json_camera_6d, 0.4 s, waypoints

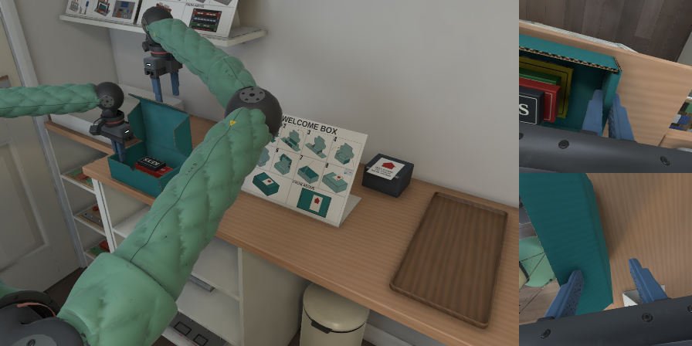R -283 -240 1175, 0 85 52, 54 -44 72, 61. L -459 -54 1265, -1 85 52, -84 -30 46, 9. Base. Camera 661, 1 -86 -51
{"right": {"position": [-0.283, -0.240, 1.175], "rotation": [-0.842, -0.281, 0.460, 0.540, -0.439, 0.718], "gripper": 0.061}, "left": {"position": [-0.459, -0.054, 1.265], "rotation": [-0.548, 0.429, -0.718, -0.836, -0.296, 0.462], "gripper": 0.009}, "base": [0.000, 0.000, 0.000]}

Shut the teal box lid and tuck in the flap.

{"right": {"position": [-0.294, -0.198, 1.187], "rotation": [-0.843, -0.284, 0.457, 0.525, -0.250, 0.814], "gripper": 0.048}, "left": {"position": [-0.460, -0.052, 1.267], "rotation": [-0.540, 0.426, -0.726, -0.841, -0.293, 0.454], "gripper": 0.000}, "base": [0.000, 0.000, 0.000]}
